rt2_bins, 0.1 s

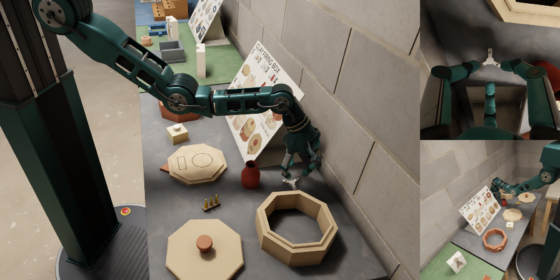R 669 114 65, 0 0 -100, -100 0 0, 43, tips 0 -30 152, 26 15 153, -26 15 153. Base. Camera 668 -616 725, -27 74 -62, 94 34 -1

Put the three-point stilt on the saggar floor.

0 128 128 128 128 128 128 181 128 128 128 128 128 128 128 128 128 128 128 128
